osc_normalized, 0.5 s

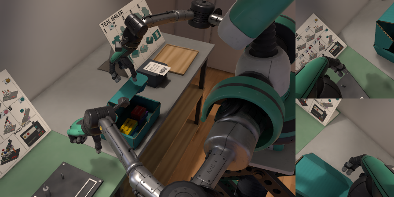R 512 29 973, -29 1 -96, 96 2 -29, 60, tips 15 9 124, 24 85 125, 6 84 125, -10 40 66, -22 39 60. L 478 316 914, -1 -1 -100, -97 26 0, 60, tips 15 -9 125, 24 -84 126, 6 -84 126, -9 -40 65, -22 -39 59. Base. Camera 12 793 1635, 36 -68 -64, -89 -46 -1

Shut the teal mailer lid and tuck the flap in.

[-0.005, 0.020, -0.004, -0.013, 0.006, -0.004, -0.26, 0.000, 0.000, 0.000, 0.000, 0.000, 0.000, 0.000, 0.000, 0.000, 0.000, 0.000, 0.000, 0.000, 0.000, 0.000, -0.003, 0.004, -0.001, 0.000, 0.000, 0.000, -0.27, 0.000, 0.000, 0.000, 0.000, 0.000, 0.000, 0.000, 0.000, 0.000, 0.000, 0.000, 0.000, 0.000, 0.000, 0.000, 0.000, 0.000, 0.000]
